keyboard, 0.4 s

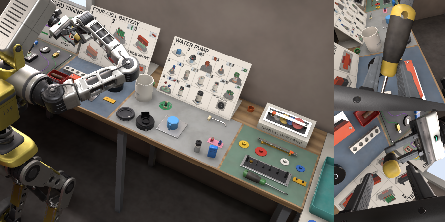R -291 1050 1640, -24 75 61, -65 -60 48, 56. L -323 1125 1707, 79 42 -44, -59 37 -71, 25. Base. Camera 1381, 7 67 74, 99 -11 0

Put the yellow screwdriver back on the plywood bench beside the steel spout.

R> d40 r12 s72 z34 L> a69 f9 w44 k6 q15 j16 x10
